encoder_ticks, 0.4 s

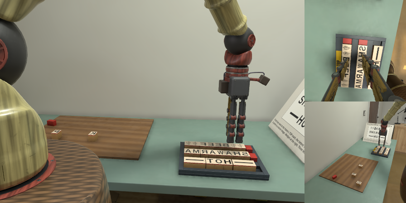R joints 60 28 29 80 0 43 -142, 344 -551 90, 0 0 -100, -99 14 0, 44. Torso joints 231. Base. Camera -392 -195 386, 96 -14 -25, -14 -99 0
2733,2372,2376,2955,2046,2534,434,44,231,0,0,2048

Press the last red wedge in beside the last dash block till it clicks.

2613,2308,2408,3032,2050,2495,414,44,231,0,0,2048
